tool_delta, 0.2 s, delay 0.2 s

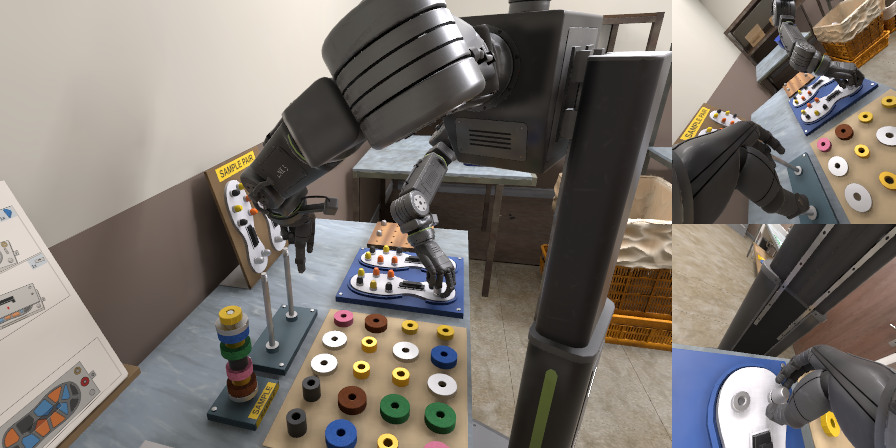R 223 529 815, -1 100 1, 56 1 -83, 26, tips 13 20 105, 20 59 106, 6 58 106, -9 34 55, -18 33 49. L -64 335 631, 0 100 0, -14 0 -99, 38, tips 13 -5 104, 12 -73 105, 5 -36 63, -9 -33 55, -18 -33 50. Base. Camera 572, -1 40 92, 100 3 0

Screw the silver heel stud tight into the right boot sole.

R499500498499500427474t499504500i500488500m500490500r500500500l501499501 L500500500500500500499t500501500i500499500m500500500r500500500l500500500 B500500500
